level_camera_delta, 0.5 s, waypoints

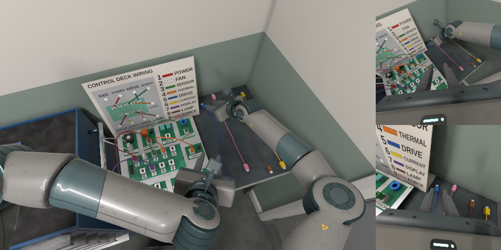R 71 745 523, -43 68 59, 81 0 59, 29. L 38 545 192, 17 70 70, 97 0 -23, 35. Base. Camera 805, -4 87 49, 100 5 0

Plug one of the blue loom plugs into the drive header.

R473543528505494503500 L500500500500500500500 B500500500
